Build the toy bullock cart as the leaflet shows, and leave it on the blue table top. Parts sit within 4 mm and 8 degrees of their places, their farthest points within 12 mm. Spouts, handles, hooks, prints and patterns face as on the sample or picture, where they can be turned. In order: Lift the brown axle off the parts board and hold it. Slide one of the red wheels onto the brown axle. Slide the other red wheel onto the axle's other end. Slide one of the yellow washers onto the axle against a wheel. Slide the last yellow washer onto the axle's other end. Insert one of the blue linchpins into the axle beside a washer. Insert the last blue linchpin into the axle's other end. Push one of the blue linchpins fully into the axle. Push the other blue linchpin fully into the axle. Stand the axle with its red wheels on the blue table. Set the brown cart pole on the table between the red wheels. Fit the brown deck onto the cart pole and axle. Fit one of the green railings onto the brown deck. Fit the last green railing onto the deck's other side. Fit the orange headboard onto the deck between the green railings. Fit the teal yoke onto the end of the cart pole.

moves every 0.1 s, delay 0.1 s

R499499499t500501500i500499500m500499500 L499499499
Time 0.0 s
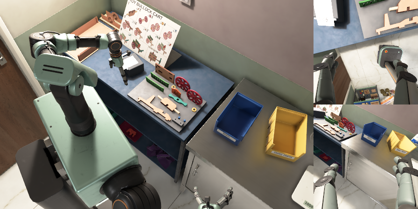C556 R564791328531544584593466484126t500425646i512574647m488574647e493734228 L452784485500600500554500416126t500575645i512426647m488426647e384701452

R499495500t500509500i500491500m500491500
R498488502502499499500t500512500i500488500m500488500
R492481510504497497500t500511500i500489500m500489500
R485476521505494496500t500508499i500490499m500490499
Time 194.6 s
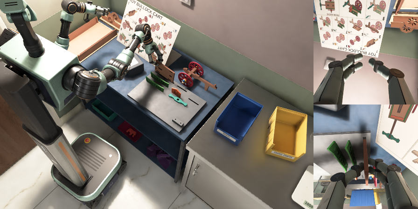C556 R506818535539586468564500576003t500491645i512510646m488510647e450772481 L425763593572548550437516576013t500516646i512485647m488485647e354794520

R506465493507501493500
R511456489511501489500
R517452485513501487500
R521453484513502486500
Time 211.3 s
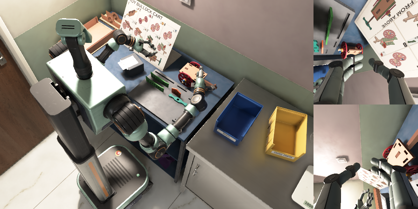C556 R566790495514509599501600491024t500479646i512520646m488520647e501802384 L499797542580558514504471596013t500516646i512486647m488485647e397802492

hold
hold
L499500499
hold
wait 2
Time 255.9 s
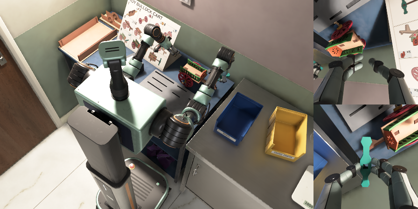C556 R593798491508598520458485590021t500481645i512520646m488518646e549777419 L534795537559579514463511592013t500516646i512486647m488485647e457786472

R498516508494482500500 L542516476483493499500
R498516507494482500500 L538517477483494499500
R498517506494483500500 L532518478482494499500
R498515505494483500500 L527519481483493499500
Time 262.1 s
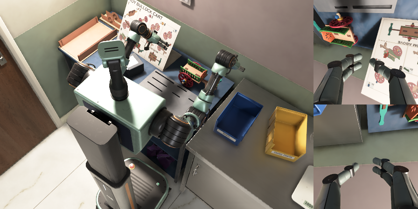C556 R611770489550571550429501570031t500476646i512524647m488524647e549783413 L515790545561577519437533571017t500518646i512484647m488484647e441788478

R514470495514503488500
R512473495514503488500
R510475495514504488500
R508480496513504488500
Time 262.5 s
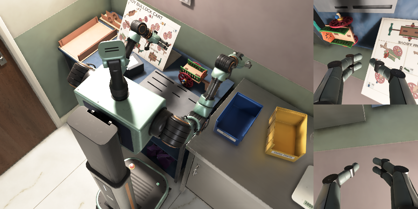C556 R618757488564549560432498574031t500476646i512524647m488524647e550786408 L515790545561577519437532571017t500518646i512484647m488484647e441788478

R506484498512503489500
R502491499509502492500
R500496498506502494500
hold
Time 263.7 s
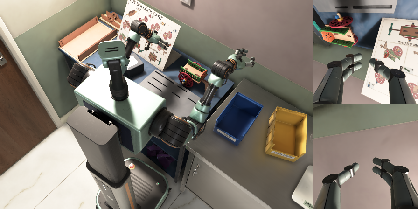C556 R620751487573527563435496576031t500476646i512524647m488524647e546791403 L515790545561577519437532571017t500518646i512484647m488484647e442788478

hold
hold
hold
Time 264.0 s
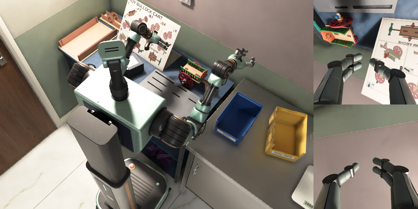C556 R620751487573527563435496576031t500476646i512524647m488524647e546791403 L515790545561577519437532571017t500518646i512484647m488484647e442788478

hold
hold
hold
R499499499
done
